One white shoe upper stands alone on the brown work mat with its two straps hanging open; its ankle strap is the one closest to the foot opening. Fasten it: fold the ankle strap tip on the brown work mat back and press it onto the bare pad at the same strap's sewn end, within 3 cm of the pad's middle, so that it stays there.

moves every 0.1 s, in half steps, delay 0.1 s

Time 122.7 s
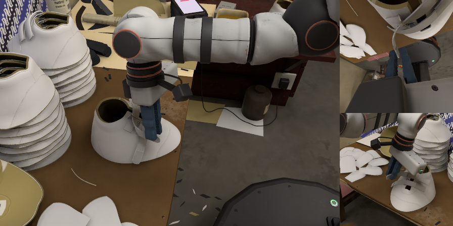C546 R493622353507596472538523590012e552556347

R506474519507476526504
R506476523511480531500
R505478525516486535500
R507478526516490538500
R505478525515492537500
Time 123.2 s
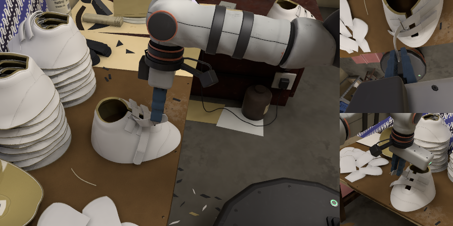C546 R494615358488597480513521597012e566559344

R502486517509496523500
hold
hold
hold
hold
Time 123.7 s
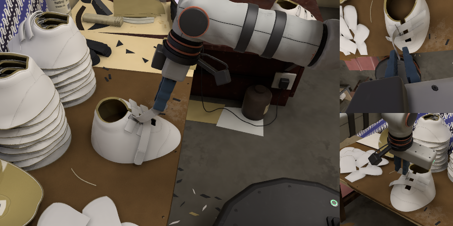C546 R495612363469594487505515599016e574559343

hold
hold
hold
R499502497
hold
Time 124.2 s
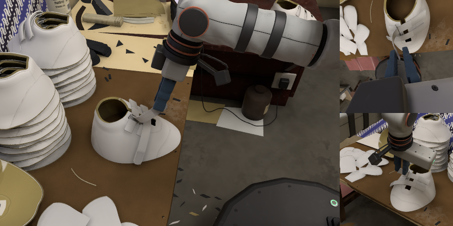C546 R495612363469594487505515599016e574559343

hold
hold
hold
hold
hold
